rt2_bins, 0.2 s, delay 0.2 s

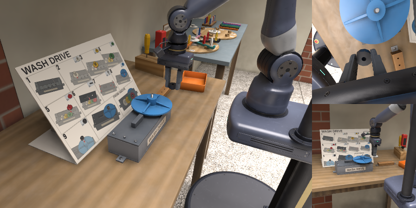R 382 156 139, 0 0 -100, 100 -6 0, 29. Base. Camera 154 855 493, 33 -79 -51, -91 -41 4

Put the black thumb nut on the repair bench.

0 119 114 114 129 128 73 255 128 128 128
